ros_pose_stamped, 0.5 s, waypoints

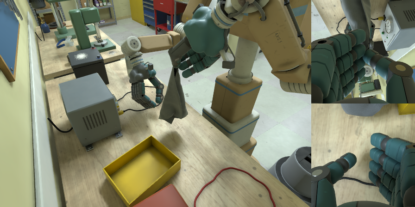R 524 -56 987, -5 57 -82, 100 9 0, 25, tips 0 -27 181, 43 24 184, 14 24 184, -14 24 184, -43 24 184. L 497 118 1251, 16 -60 -78, 98 3 18, 0, tips 0 13 181, 43 -6 184, 14 -6 184, -14 -6 184, -43 -6 184. Camera 823 552 1514, -36 -69 -63, -87 50 -6
right_pose: {position: {x: 0.5238, y: -0.0564, z: 0.9868}, orientation: {x: -0.643, y: -0.704, z: -0.203, w: 0.221}}
right_gripper: {position: 0.0253}
right_thumb: {thumb_x: 0.0000, thumb_y: -0.0270, thumb_z: 0.1806}
right_index: {index_x: 0.0427, index_y: 0.0241, index_z: 0.1836}
right_middle: {middle_x: 0.0142, middle_y: 0.0241, middle_z: 0.1836}
right_ring: {ring_x: -0.0142, ring_y: 0.0241, ring_z: 0.1836}
right_little: {little_x: -0.0427, little_y: 0.0241, little_z: 0.1836}
left_pose: {position: {x: 0.4973, y: 0.1178, z: 1.2506}, orientation: {x: 0.676, y: 0.658, z: -0.161, w: 0.290}}
left_gripper: {position: 0.0000}
left_thumb: {thumb_x: 0.0000, thumb_y: 0.0130, thumb_z: 0.1810}
left_index: {index_x: 0.0427, index_y: -0.0059, index_z: 0.1842}
left_middle: {middle_x: 0.0142, middle_y: -0.0059, middle_z: 0.1842}
left_ring: {ring_x: -0.0142, ring_y: -0.0060, ring_z: 0.1843}
left_little: {little_x: -0.0427, little_y: -0.0059, little_z: 0.1842}

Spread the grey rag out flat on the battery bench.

right_pose: {position: {x: 0.5238, y: -0.0566, z: 0.9868}, orientation: {x: -0.643, y: -0.704, z: -0.203, w: 0.221}}
right_thumb: {thumb_x: 0.0000, thumb_y: -0.0271, thumb_z: 0.1805}
right_index: {index_x: 0.0427, index_y: 0.0241, index_z: 0.1840}
right_middle: {middle_x: 0.0142, middle_y: 0.0241, middle_z: 0.1840}
right_ring: {ring_x: -0.0142, ring_y: 0.0241, ring_z: 0.1840}
right_little: {little_x: -0.0427, little_y: 0.0241, little_z: 0.1840}
left_pose: {position: {x: 0.4973, y: 0.1176, z: 1.2507}, orientation: {x: 0.676, y: 0.658, z: -0.160, w: 0.290}}
left_thumb: {thumb_x: 0.0000, thumb_y: 0.0029, thumb_z: 0.1769}
left_index: {index_x: 0.0427, index_y: -0.0011, index_z: 0.1823}
left_middle: {middle_x: 0.0142, middle_y: -0.0011, middle_z: 0.1823}
left_ring: {ring_x: -0.0142, ring_y: -0.0011, ring_z: 0.1823}
left_little: {little_x: -0.0427, little_y: -0.0011, little_z: 0.1823}
